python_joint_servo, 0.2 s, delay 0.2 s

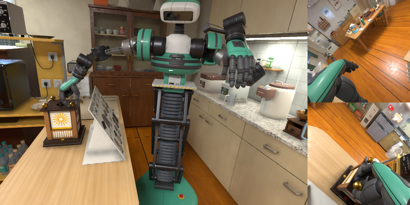R joints -29 75 23 112 47 -84 80, 369 -508 1066, -9 12 -99, 45 -88 -15, 20, tips 15 29 124, 23 62 125, 6 64 125, -10 43 56, -22 42 51. L joints 61 33 -35 103 41 -103 37, 536 168 1267, 0 0 -100, -100 0 0, 96, tips 15 12 123, 21 -106 124, 4 -106 125, -13 -107 122, -28 -104 102. Torso joints 436. Base. Camera 1145 -35 1367, -95 -8 -32, -10 99 6
right.servo_j([-0.514, 1.310, 0.402, 1.951, 0.822, -1.466, 1.393])
right.gripper.move(0.020)
right.move_thumb(0.015, 0.029, 0.124)
right.move_index(0.023, 0.062, 0.125)
right.move_middle(0.006, 0.064, 0.125)
right.move_ring(-0.010, 0.043, 0.056)
right.move_little(-0.022, 0.042, 0.051)
left.servo_j([1.070, 0.570, -0.614, 1.795, 0.715, -1.795, 0.654])
left.gripper.move(0.096)
left.move_thumb(0.015, 0.012, 0.123)
left.move_index(0.021, -0.106, 0.124)
left.move_middle(0.004, -0.106, 0.125)
left.move_ring(-0.013, -0.107, 0.122)
left.move_little(-0.028, -0.104, 0.102)
torso.move(0.436)
base.move(0.000, 0.000, 0.000)

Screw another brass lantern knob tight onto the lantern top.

right.servo_j([-0.554, 1.258, 0.467, 1.962, 0.814, -1.411, 1.211])
right.gripper.move(0.006)
right.move_thumb(0.015, 0.030, 0.124)
right.move_ring(-0.011, 0.043, 0.056)
